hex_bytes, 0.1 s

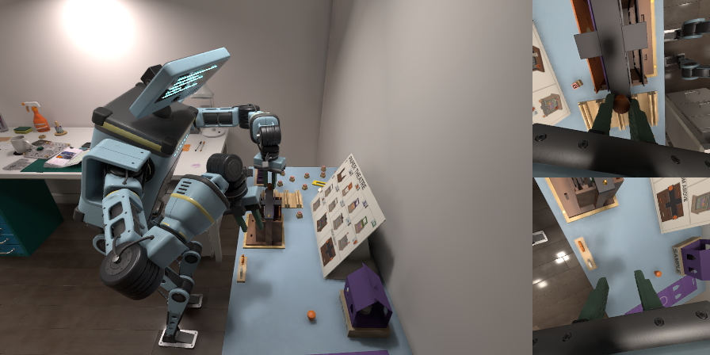R -42 559 628, 31 95 -1, 94 -31 -13, 40. L 12 613 927, 0 100 0, -92 0 40, 22. Base. Camera 778, 0 53 85, 100 0 0

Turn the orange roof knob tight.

800800800800800800A52800800800800800800D73800800800
